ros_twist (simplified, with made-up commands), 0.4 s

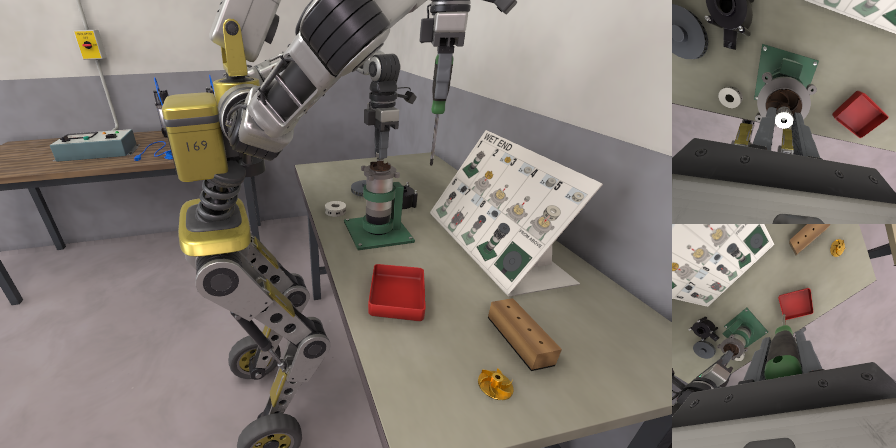R 373 -314 449, -1 0 -100, -49 -87 1, 32. L 386 -50 250, 0 0 -100, -9 -100 0, 23. Base. Camera -27 -910 565, 27 83 -49, 95 -32 -2

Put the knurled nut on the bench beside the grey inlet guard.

right_twist: {linear: {x: 0.000, y: 0.000, z: 0.000}, angular: {x: 0.00, y: 0.00, z: 0.00}}
right_gripper: {position: 0.023}
left_twist: {linear: {x: 0.000, y: 0.000, z: 0.000}, angular: {x: 0.00, y: 0.00, z: 2.21}}
left_gripper: {position: 0.000}
cmd_vel: {linear: {x: 0.000, y: 0.000}, angular: {z: 0.000}}
